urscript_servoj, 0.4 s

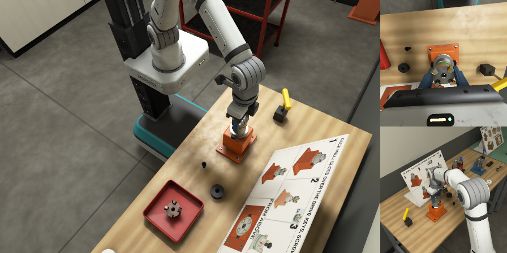R joints 22 24 97 0 60 -23, 555 -196 161, 0 1 -100, -1 100 1, 48. Torso joints 416. Base. Camera 743 -632 864, -37 39 -84, 80 60 -8
servoj([0.3788, 0.4106, 1.6849, 0.0042, 1.0511, -0.3938])
rq_move(144)
set_torso([0.416])
set_base([0.000, 0.000, 0.0000])

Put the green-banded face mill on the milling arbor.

servoj([0.3782, 0.4144, 1.6890, 0.0029, 1.0411, -0.3929])
rq_move(116)
set_base([0.000, 0.000, -0.0004])
